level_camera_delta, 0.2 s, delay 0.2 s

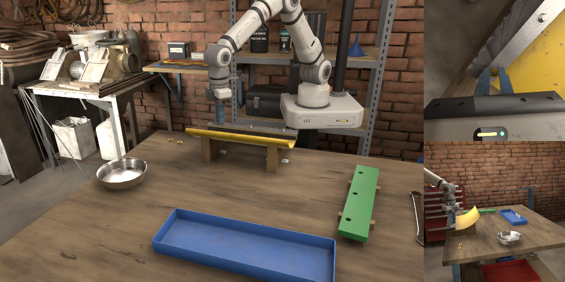R 11 427 1090, 0 100 0, 37 0 -93, 16. Base. Camera 529, -2 43 90, 100 4 0

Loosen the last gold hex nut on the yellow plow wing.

R499500499500392499492
